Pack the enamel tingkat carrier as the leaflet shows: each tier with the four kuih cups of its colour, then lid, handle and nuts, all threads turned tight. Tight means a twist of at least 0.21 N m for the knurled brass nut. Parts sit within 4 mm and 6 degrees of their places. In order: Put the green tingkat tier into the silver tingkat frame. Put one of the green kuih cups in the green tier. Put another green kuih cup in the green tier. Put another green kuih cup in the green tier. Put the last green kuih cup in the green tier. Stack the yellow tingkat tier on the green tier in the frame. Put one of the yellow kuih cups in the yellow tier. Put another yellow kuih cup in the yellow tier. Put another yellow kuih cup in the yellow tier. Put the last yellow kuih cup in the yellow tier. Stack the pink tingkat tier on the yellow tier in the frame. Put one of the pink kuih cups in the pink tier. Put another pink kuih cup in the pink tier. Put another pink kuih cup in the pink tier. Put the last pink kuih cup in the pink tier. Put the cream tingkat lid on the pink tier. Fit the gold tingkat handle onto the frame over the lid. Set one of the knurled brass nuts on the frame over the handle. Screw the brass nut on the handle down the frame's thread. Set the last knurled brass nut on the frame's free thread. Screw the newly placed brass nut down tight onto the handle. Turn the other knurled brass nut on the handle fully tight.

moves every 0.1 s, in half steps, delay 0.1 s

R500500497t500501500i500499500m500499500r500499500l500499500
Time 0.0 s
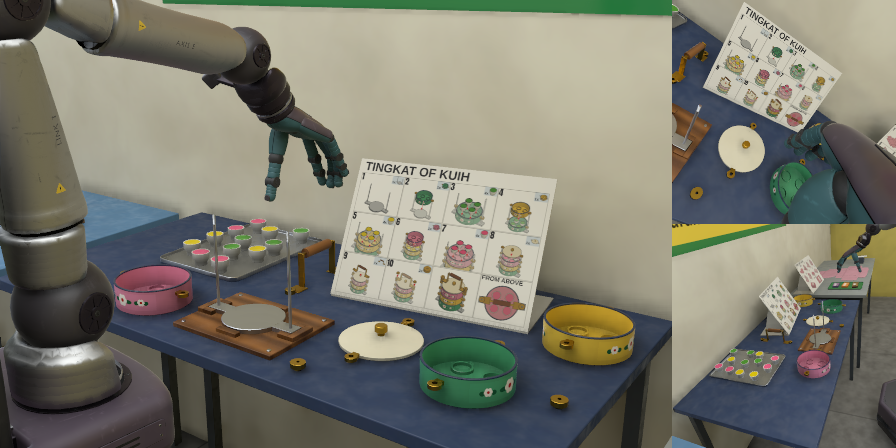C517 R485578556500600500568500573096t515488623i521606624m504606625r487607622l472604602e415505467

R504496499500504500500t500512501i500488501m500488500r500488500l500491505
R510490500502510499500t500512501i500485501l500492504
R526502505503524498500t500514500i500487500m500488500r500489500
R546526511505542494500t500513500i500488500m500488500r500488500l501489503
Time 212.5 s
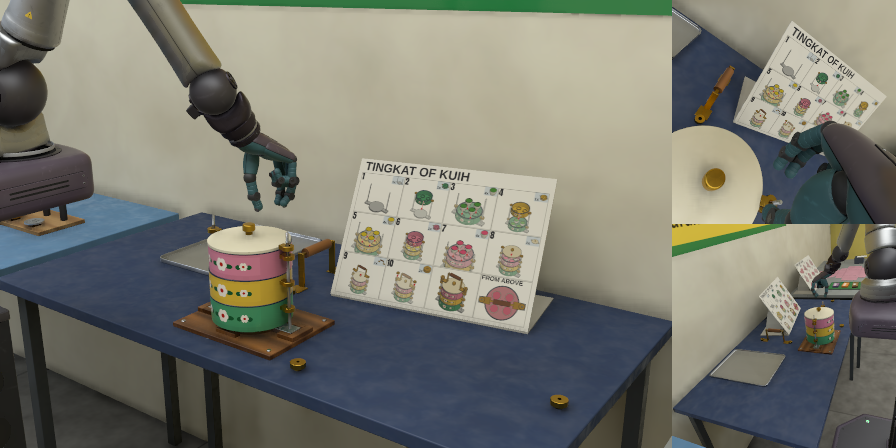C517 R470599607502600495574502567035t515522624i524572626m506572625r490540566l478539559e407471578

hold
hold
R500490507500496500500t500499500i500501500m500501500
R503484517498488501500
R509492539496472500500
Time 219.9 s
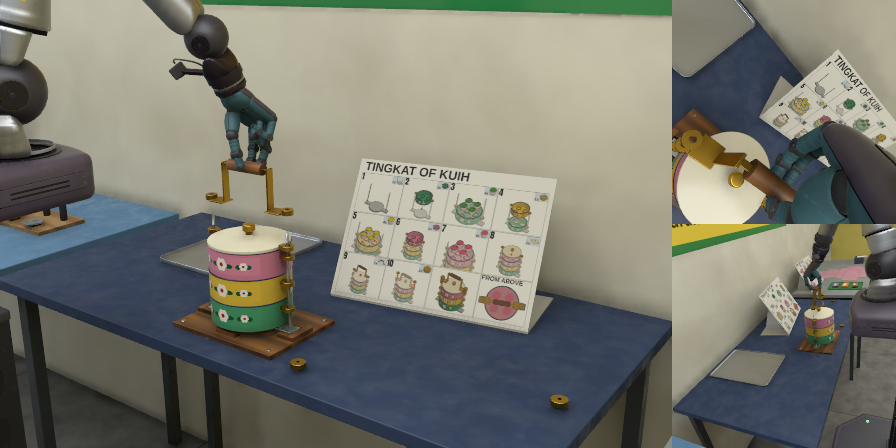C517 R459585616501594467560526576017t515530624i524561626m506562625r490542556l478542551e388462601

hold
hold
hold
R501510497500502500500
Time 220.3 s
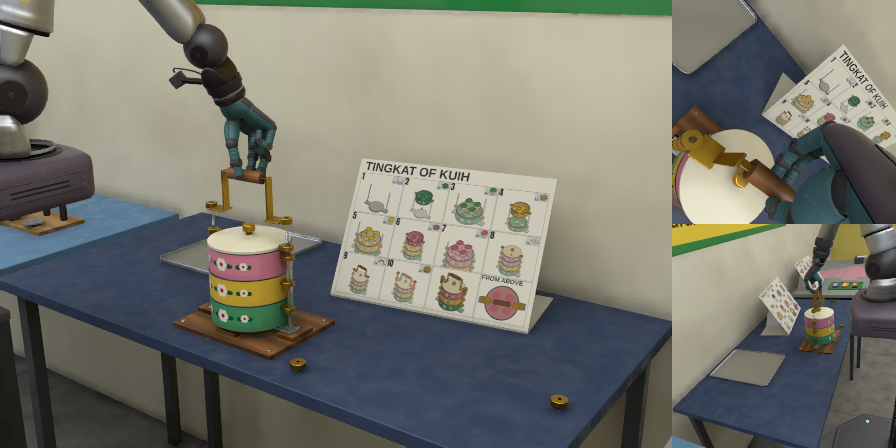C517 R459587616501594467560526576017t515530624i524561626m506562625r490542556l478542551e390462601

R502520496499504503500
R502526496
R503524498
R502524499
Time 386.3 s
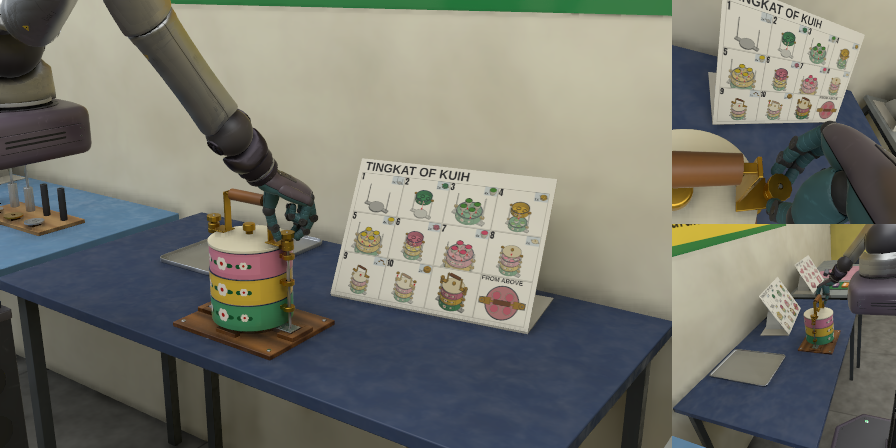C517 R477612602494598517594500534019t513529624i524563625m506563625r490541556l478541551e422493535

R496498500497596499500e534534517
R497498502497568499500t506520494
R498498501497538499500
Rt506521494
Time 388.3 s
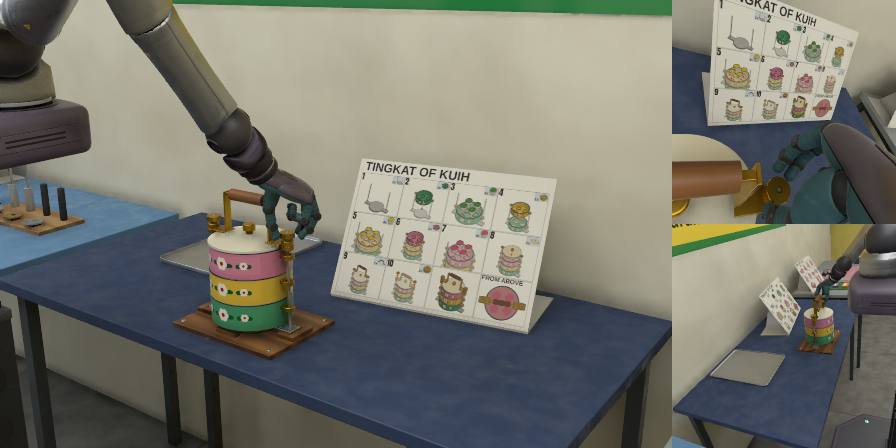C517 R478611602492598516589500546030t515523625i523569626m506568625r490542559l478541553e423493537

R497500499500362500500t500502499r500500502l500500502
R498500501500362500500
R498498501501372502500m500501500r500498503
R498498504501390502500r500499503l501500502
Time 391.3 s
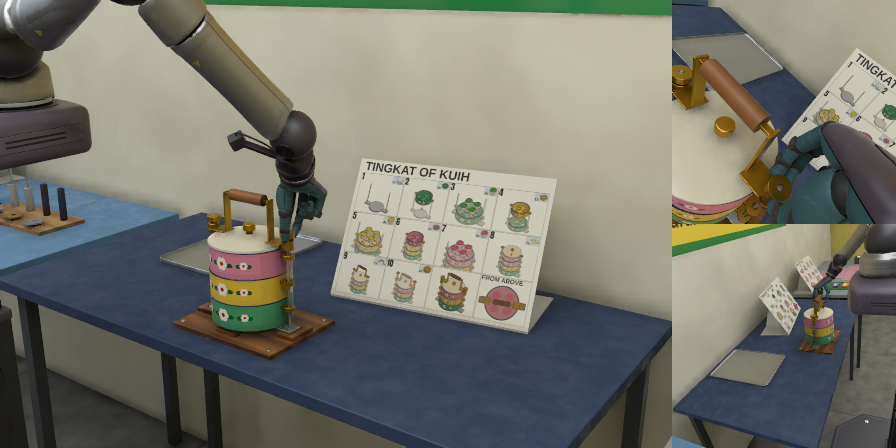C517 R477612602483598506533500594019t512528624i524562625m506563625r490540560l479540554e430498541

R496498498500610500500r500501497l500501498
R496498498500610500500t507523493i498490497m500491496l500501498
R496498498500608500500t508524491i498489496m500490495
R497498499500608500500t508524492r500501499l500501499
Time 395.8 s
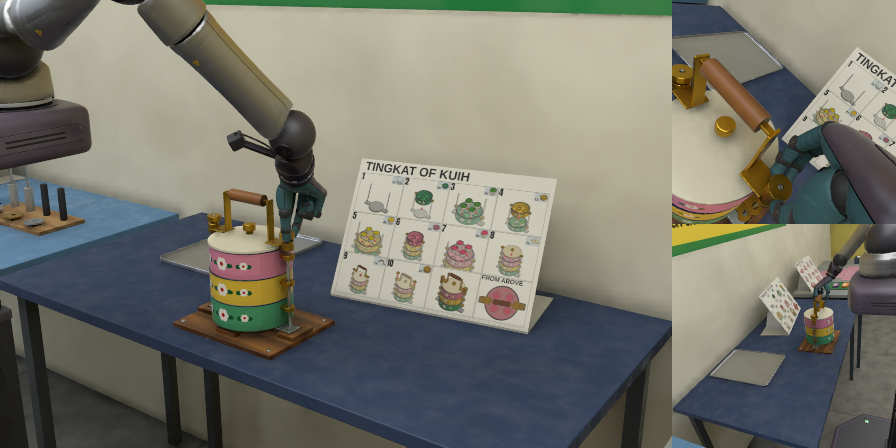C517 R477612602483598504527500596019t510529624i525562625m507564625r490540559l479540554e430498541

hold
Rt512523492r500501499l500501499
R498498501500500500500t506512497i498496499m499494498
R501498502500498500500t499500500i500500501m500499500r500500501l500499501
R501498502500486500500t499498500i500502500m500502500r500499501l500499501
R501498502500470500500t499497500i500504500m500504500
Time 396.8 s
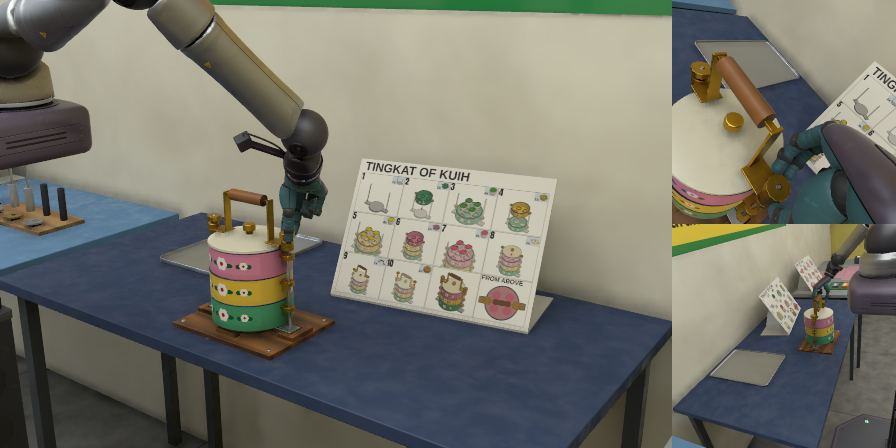C517 R478612602483598502510500599028t510525623i525567625m507568626r490541558l478540552e432499543

Rt504500501i499501501l500500503
Rm499500500l500500502
Rr500500502l501499502
Rt501500500l501499503
Rt501505500i500494500m500494500r500500504l500500503
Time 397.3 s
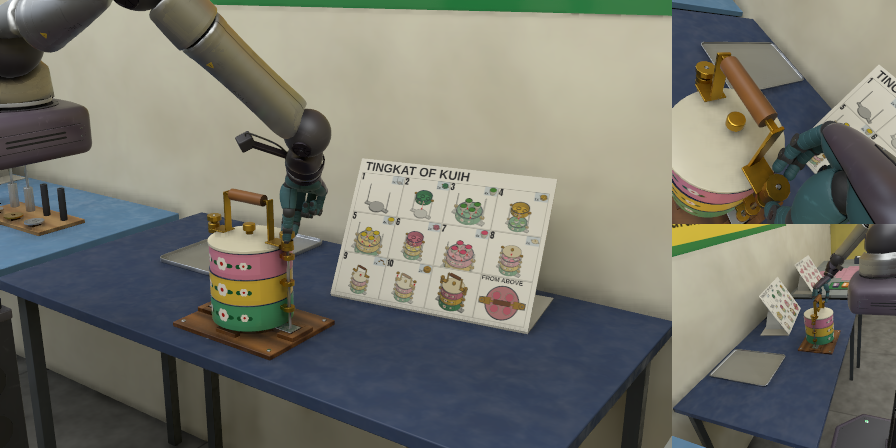C517 R478611602483598501508500600029t514525624i524569626m506569626r490541563l479539557e433500544

R496500500500502500500
R495500499500506500500t500502500i500494500m500494500
R495500499500508500500t501506499i499497499m500498499
R495500499500512500500t502517495i499493497m500494496r500500498l501501498
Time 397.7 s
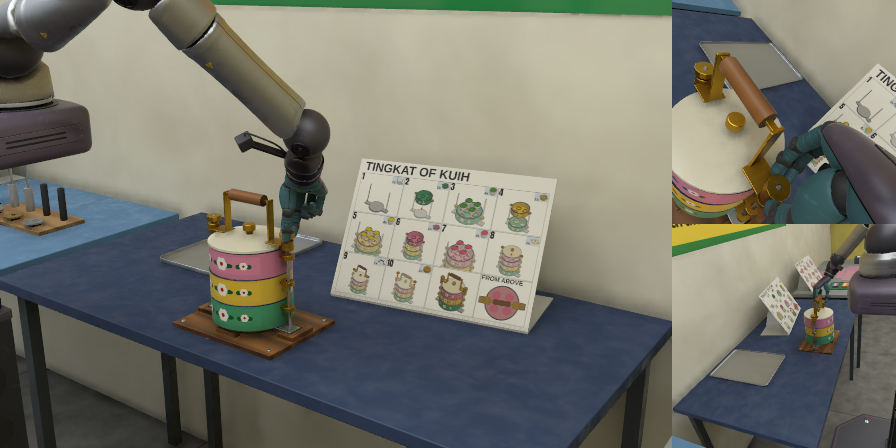C517 R478612602482598502510500600022t514526625i524564626m506564626r490541566l478539560e432500543

R496500500500514500500t503527490i498488495m499489494r500500497
R496500500500518500500t503520494i499491497m500492496l501500497
R496498500500528500500t503518495r500500497l500500498
R497498499499540498500t504519494i498491497m500491496l500500498
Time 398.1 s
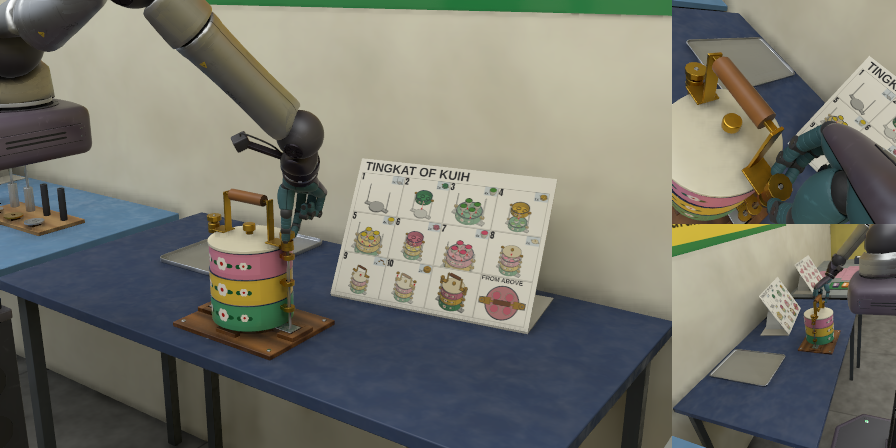C517 R477612602483598503518500598019t513529624i524563625m506564625r490541563l479539557e431499542

R497498499500550500500t505522493i498490497m499489496r500500497l500500498
R497498499502550499500t507525491i498488496m499488495r500500497l501501498
R499498498502538499500t509526490m499487494l500501498
R500498500i497489496m499486494r499501497l500501498
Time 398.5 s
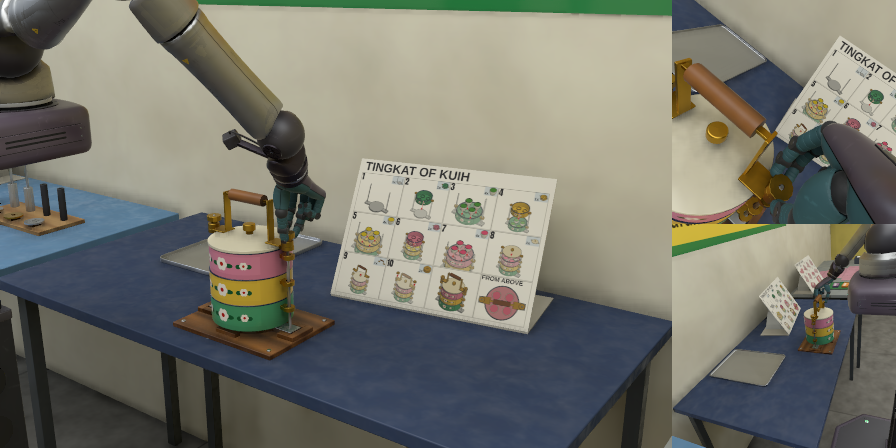C517 R477612602484598507542500591018t509530623i525562625m506565625r491541559l479540554e428496540

Rt512525491l500500498
hold
Rt512525491i497488496r500501499l500501498
hold
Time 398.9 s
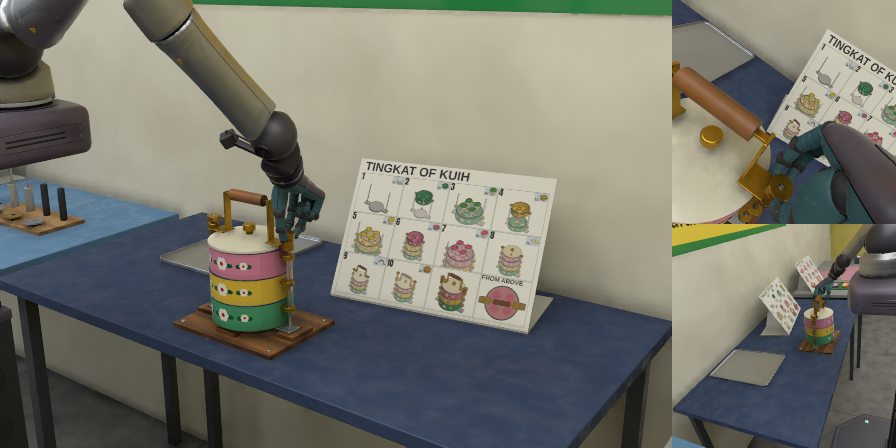C517 R477612602485598509547500588019t510530623i524563625m505564625r490541557l479541552e427496539

R500498500500500500500t506513496i499494498m500493497l500501500
R500498500500496500500t499500500i501500500m500500501r500499500l500499501
R501498502500486500500t499498500i500502500m500502500
R501498502499470498500t500496500i500504500m500504500
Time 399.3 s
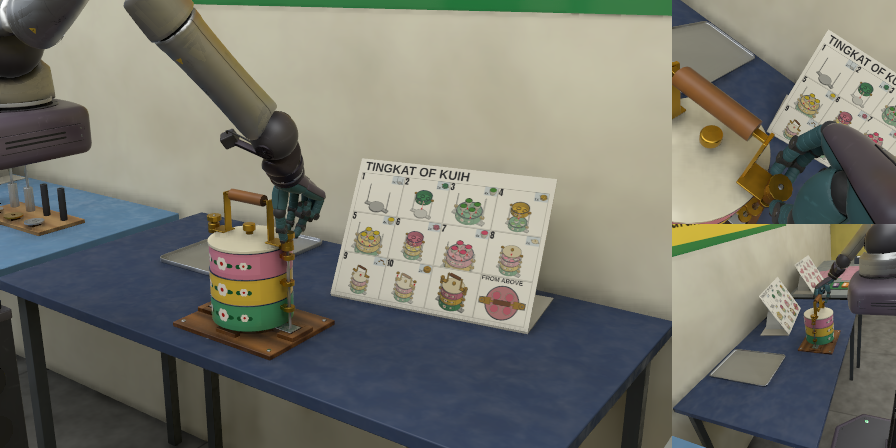C517 R477612602484598508546500589021t510528624i525564625m505565626r490541557l478541552e427496539

R501498502499460498500
R499498503500460500500m500502500
R498498501500468500500t502499500i500501500r500500503l501499503
Rt503500501i499501500r500499504
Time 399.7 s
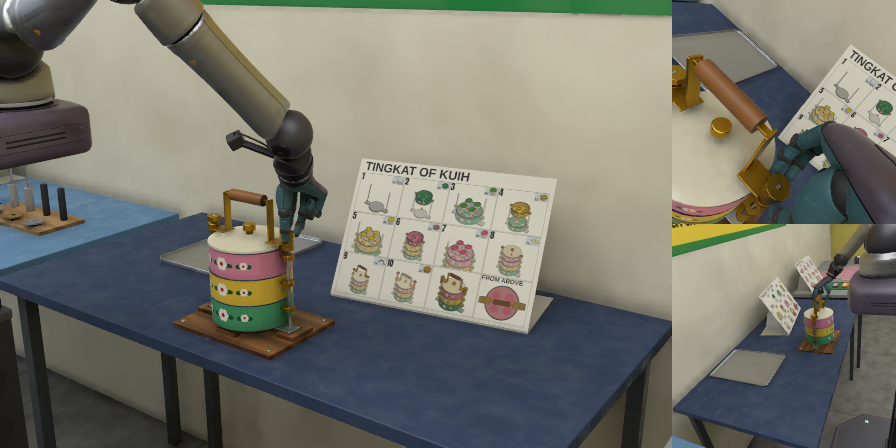C517 R478611602484599505527500596028t510525624i524567625m505569625r490541557l478541552e429497540

Rt503500501m501500500r500501505
Rt503500500i500501500r500500505l500499505
Rt502500500r500500504
Rr500499503
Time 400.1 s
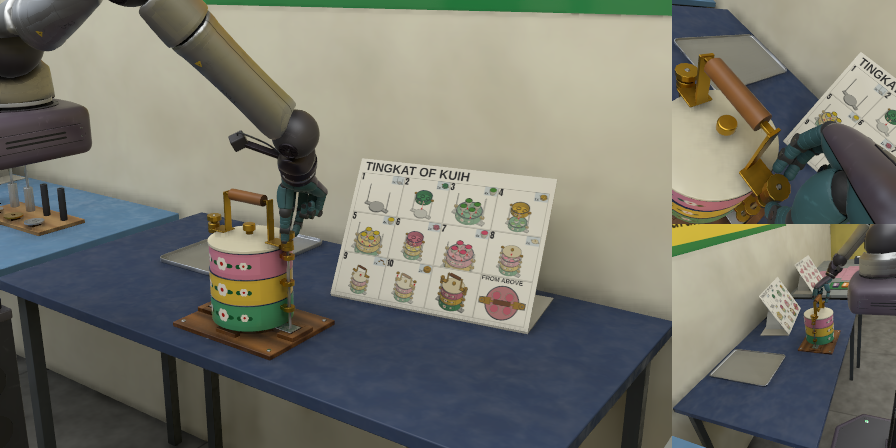C517 R478611602483599504522500598029t514525624i524568625m506569625r490541564l478539557e430498541

Rt501504500i500496500m500495500
R496500500498504501500r500500501l501500501
R496502500498506501500t500504500i500495500m500495500
R497502502498510501500t500499500i500495500m500499500
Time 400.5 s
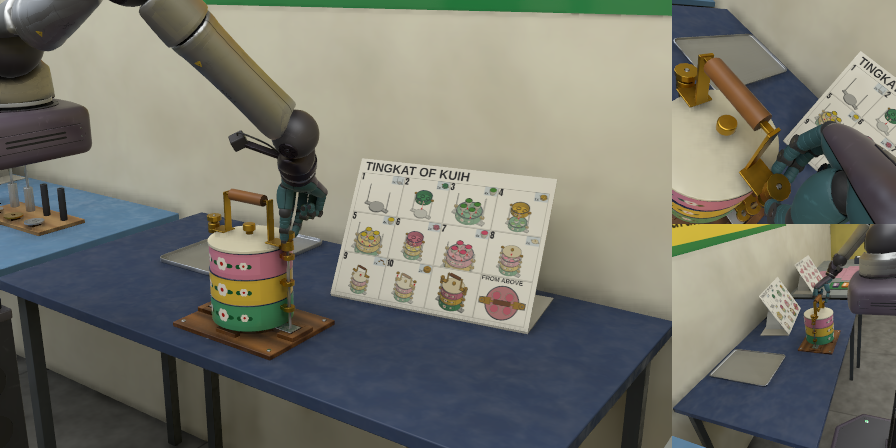C517 R478612602483598504523500597023t515527624i524565625m506565626r490540566l479539559e430498541

R497500502500510500500t501506499i499498500m500497499
R497500499500514500500t502517495i499494498m500492497r500500497l500501498
R497500499500518500500t503522493i498493497m499491496l501500497
R497500499500530500500t503520494m499491496r500500497l501500497
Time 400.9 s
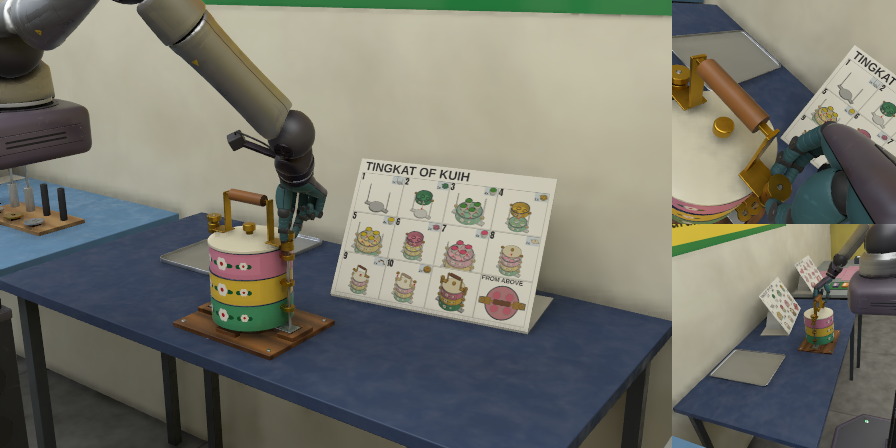C517 R477612602483598505529501596020t514528624i524563625m507564625r490540564l479539558e430497541

R497498499500540500500t503520494i498491497m499489496r500500497l501500497
R497498499500548500500t504522493i499490497m500488496r500500497
R499498498500550500500t506525492i499489497m500487495r500500497l500500498
R499500498500538500500t508528490i498488496m499485493r500500497l500500498
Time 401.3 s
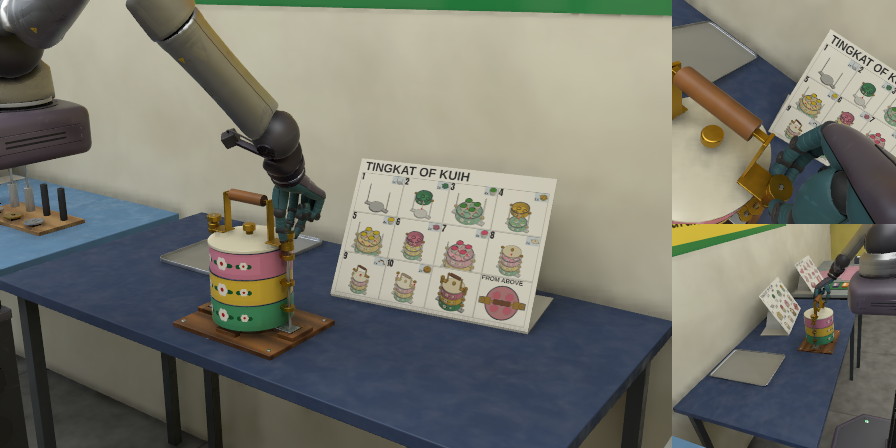C517 R477612602484598508549501587019t511529624i524562625m506564626r490540561l480539555e427496539

Rt510528490m499484493l500500498
Rt511527490r500501498l500501498
Rt512526491
hold
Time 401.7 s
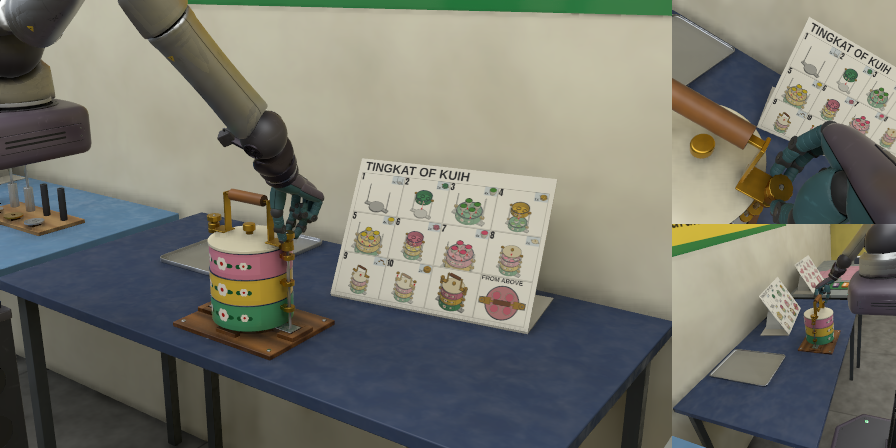C517 R477612602485598510559500581019t510530624i525562625m507564626r491541558l479540552e426494538

Rt512525491i497490496m499485493r499501499l500501499
R500500500500508500500t512524492i497490497m499486494
R498500501500520500500t512523492r499501499l500501499
R497500499500530500500t512523492m498486494r500501499
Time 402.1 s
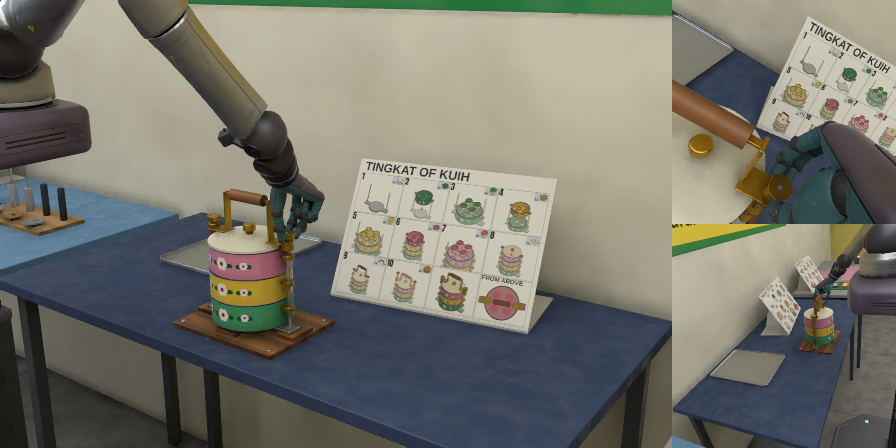C517 R477612602485598511561501580019t511529624i524563625m507564626r490542557l478541551e426494538

R496500500500536500500t512523492
R493498504500530500500i498488496m499490496r500501499
R493498504500520500500
hold
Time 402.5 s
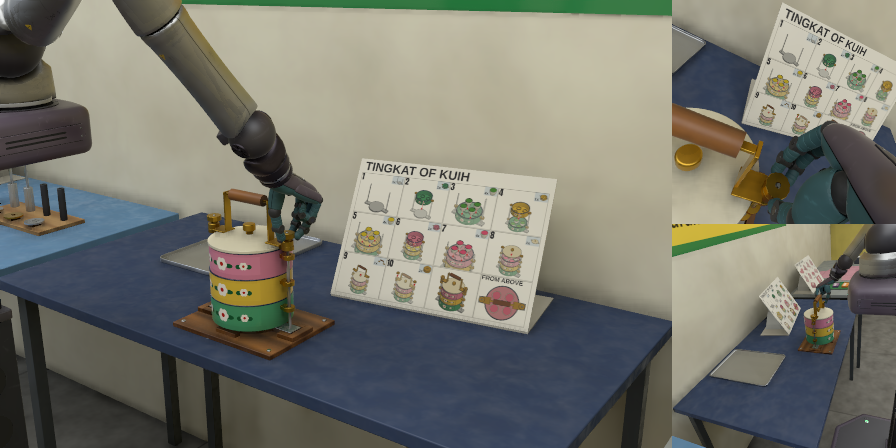C517 R478612601488598513573501568018t512530624i524564626m506562625r490543556l478541551e424493537

hold
hold
R494500506500514500500t512522493m500491496
R494500506500524500500
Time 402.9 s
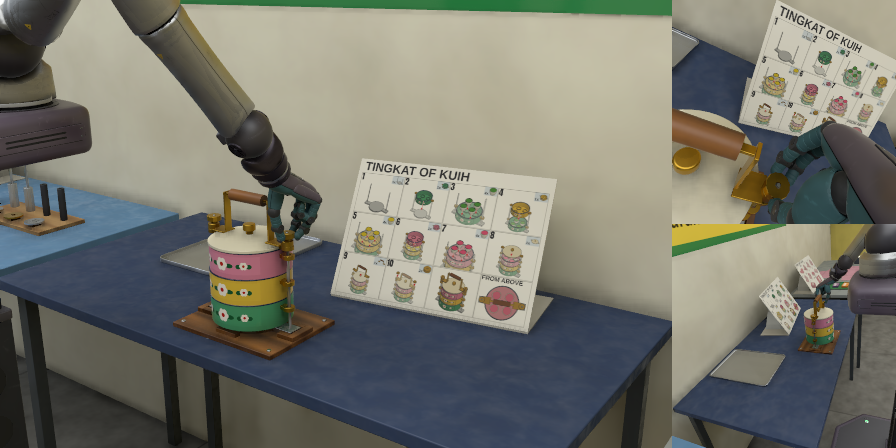C517 R478612601488598513575501566018t512530624i524564626m506562625r490543556l478541551e424493537

R493500504500534500500
R493500504500534500500t513522493
R494500506501526502500
R498500504500516500500t510522493
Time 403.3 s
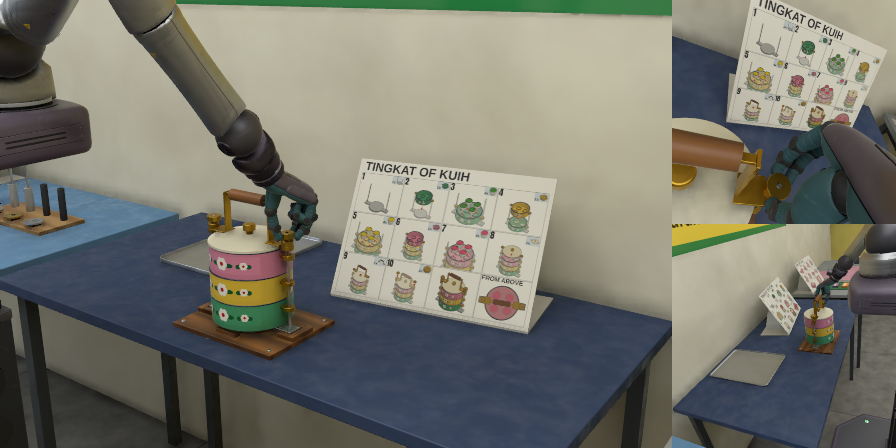C517 R477612601490598514585500553019t517529624i524563625m506563625r490543556l478541551e423492537

Rt506523492m500489496
hold
hold
hold
Rt504512497i499494498m500494498
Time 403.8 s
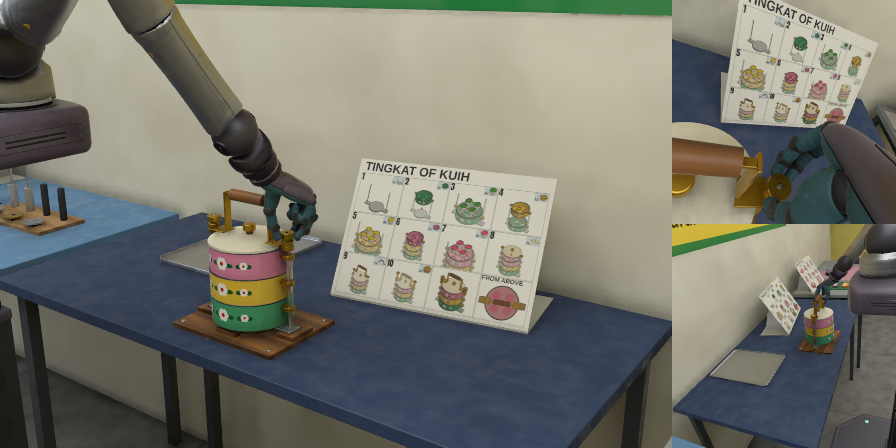C517 R477612601491598515587500549019t517529624i524563625m506563625r490543556l478541551e423492537

Rt501500500i500500501m500499500
Rt500498500i500502500m500502500
R497500502t501497500i500504500m500504500
Rt501497500i500504500m500504500
Ri500503500
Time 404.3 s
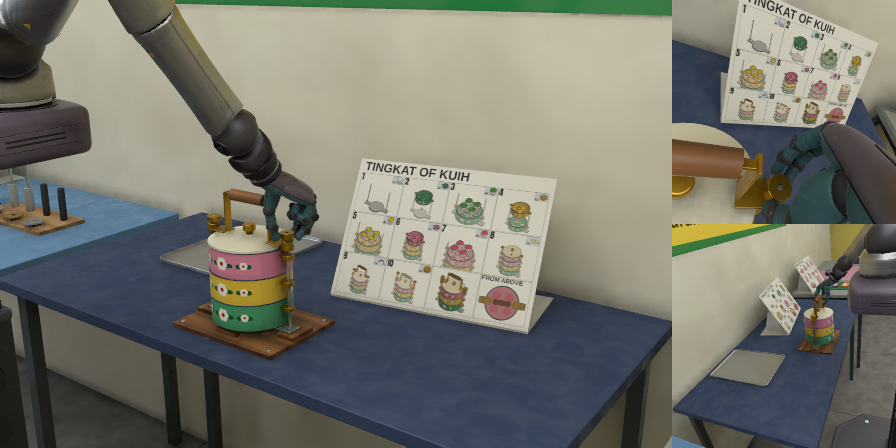C517 R477612602491598515587501549026t517525625i524566626m506566625r490543556l478541551e423492537

Rt499499500m500502500r500499502l500499502
Rt499500500r500498506l500498505
Rt498501500r500500505l500499504
Rr500499503
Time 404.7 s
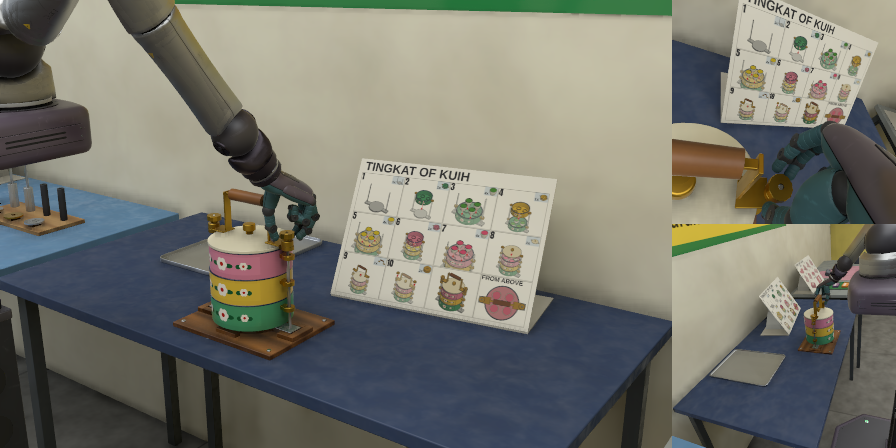C517 R477612602491598515587501549030t516524625i524568626m506569625r490541560l478540554e423492537

Rr500500502l501500502
Rr500500502
Ri499500500r500500503
Rl500500502
R498496501t500497500i500504500m500503500r500500502
R498484501r500500502l500500502
R498466501r500499501
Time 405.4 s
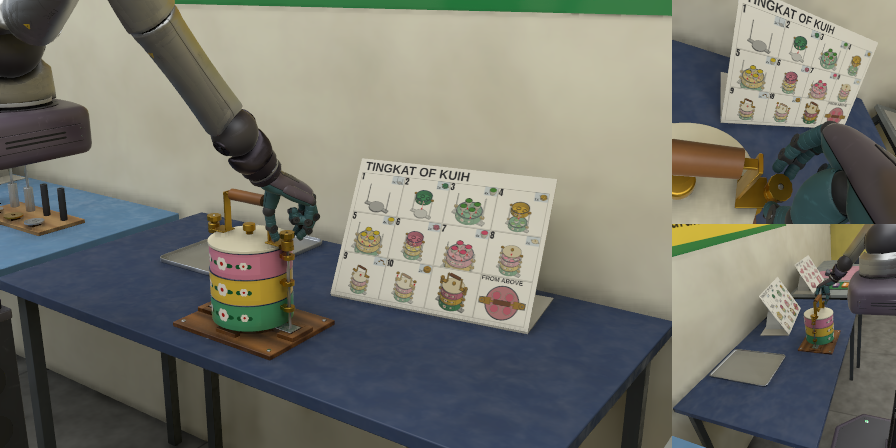C517 R477612601491598515587501549030t515524625i524569626m506570625r490541565l478540558e423492537

R500444500r500499501
R504424495
R515408486
R528398476
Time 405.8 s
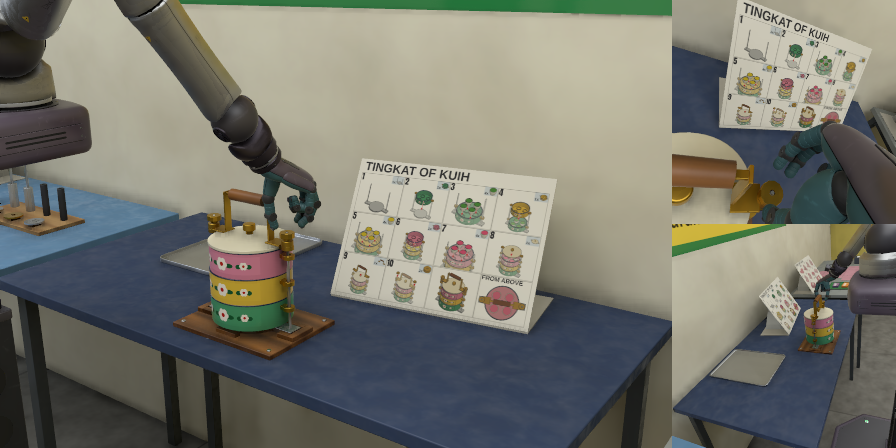C517 R478605601491598515587500549035t515522625i524572626m506572626r490540566l478540559e421485539

R538396470
R545400466
R538418470
R529440478
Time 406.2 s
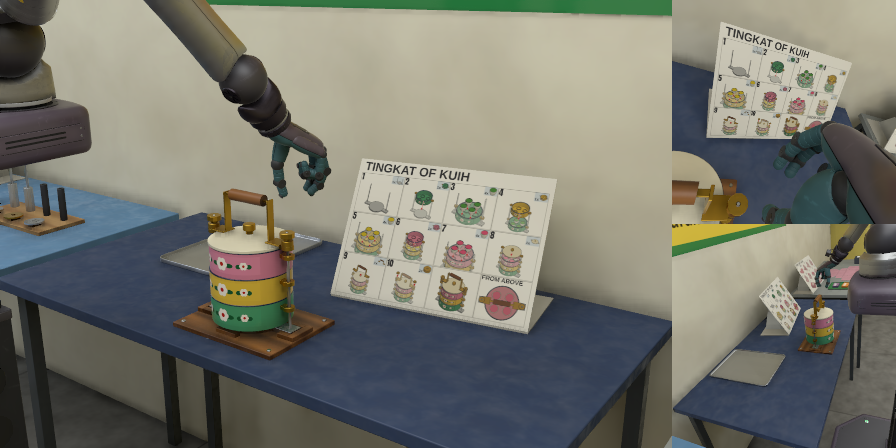C517 R483588597491598515587500549035t515522625i524572626m506572626r490540566l478540559e414471546

R515466486
hold
R501494497
hold
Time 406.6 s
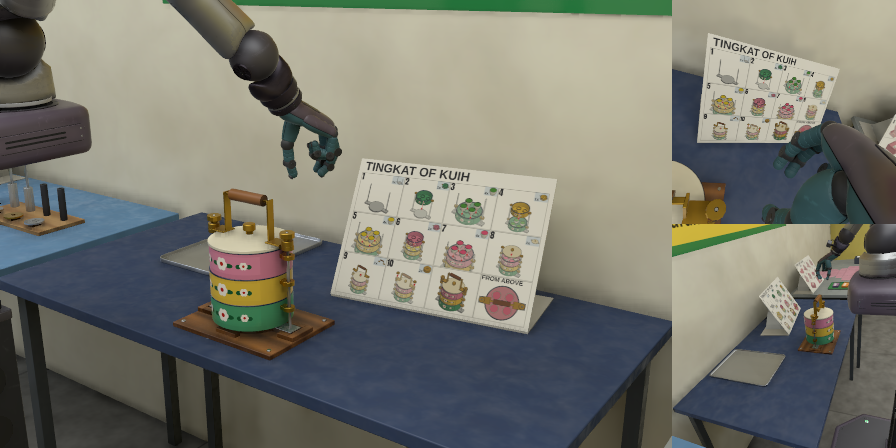C517 R487581594491598515587501549035t515522625i524572626m506572626r490540566l478540559e412467549

hold
hold
hold
hold
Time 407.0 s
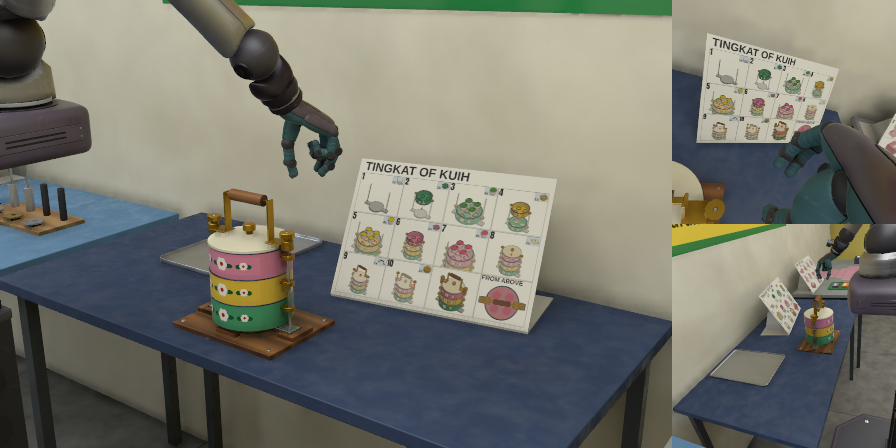C517 R487581594491598515587501549035t515522625i524572626m506572626r490540566l478540559e412467549

hold
hold
hold
hold
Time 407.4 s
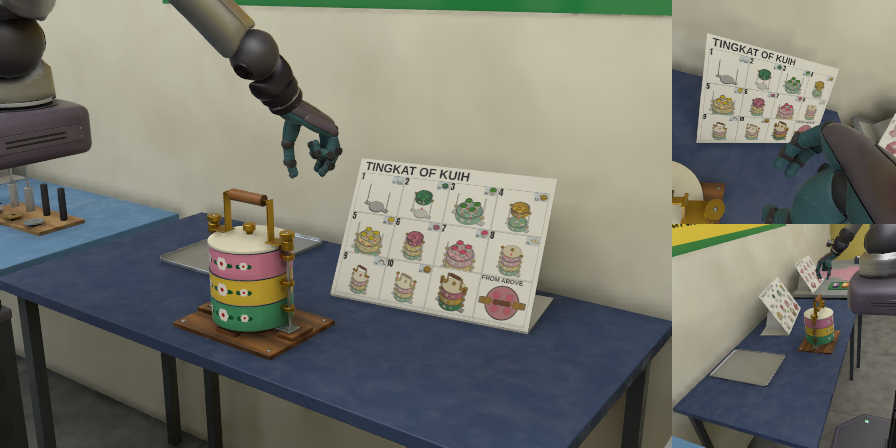C517 R487581594491598515587501549035t515522625i524572626m506572626r490540566l478540559e412467549

done
